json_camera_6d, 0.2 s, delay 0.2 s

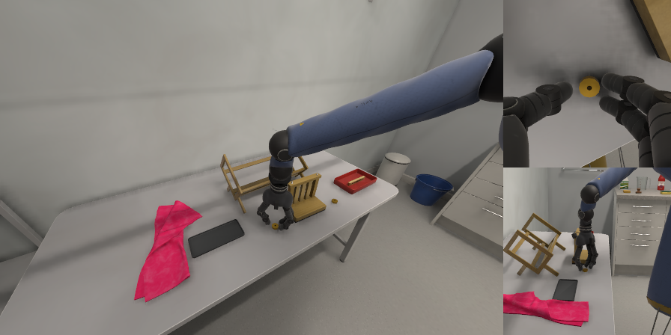R 96 226 694, 0 85 53, 98 12 -19, 33, tips 0 -29 176, 15 27 177, -15 27 178. Base. Camera 597, 0 -84 -54
{"arm": {"position": [0.096, 0.226, 0.694], "rotation": [0.219, -0.518, 0.827, 0.976, 0.117, -0.186], "gripper": 0.033, "thumb": [0.000, -0.029, 0.176], "index": [0.015, 0.027, 0.177], "middle": [-0.015, 0.027, 0.178]}, "base": [0.000, 0.000, 0.000]}

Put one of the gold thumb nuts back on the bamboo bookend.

{"arm": {"position": [0.096, 0.239, 0.703], "rotation": [0.220, -0.521, 0.825, 0.976, 0.118, -0.185], "gripper": 0.033, "thumb": [0.000, -0.029, 0.176], "index": [0.015, 0.027, 0.178], "middle": [-0.015, 0.026, 0.178]}, "base": [0.000, 0.000, 0.000]}
